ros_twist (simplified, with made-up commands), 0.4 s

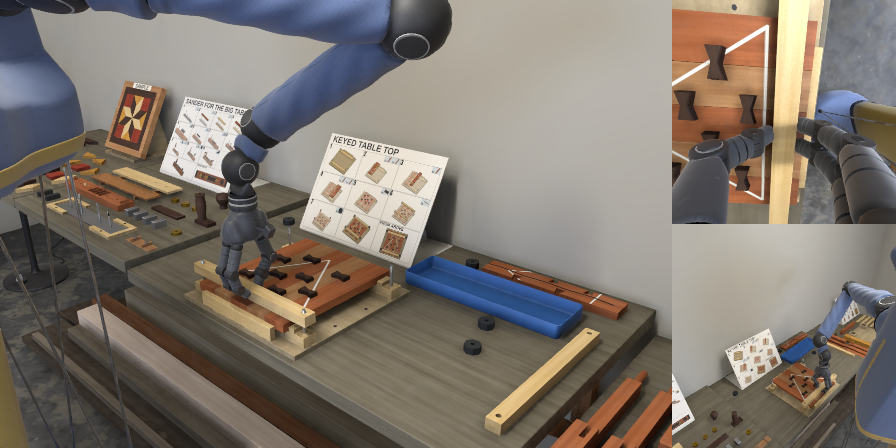R 334 -399 87, -2 -1 -100, -91 42 1, 23, tips 0 -23 175, 15 23 178, -15 23 178. Base. Camera -776 -992 724, 88 31 -37, 32 -95 -2

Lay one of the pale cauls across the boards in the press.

twist: {linear: {x: -0.002, y: 0.002, z: -0.010}, angular: {x: 0.00, y: 0.00, z: 0.00}}
gripper: {position: 0.011}
thumb: {thumb_x: 0.000, thumb_y: -0.069, thumb_z: 0.031}
index: {index_x: 0.000, index_y: 0.059, index_z: 0.021}
middle: {middle_x: 0.000, middle_y: 0.059, middle_z: 0.022}
cmd_vel: {linear: {x: 0.000, y: 0.000}, angular: {z: 0.000}}
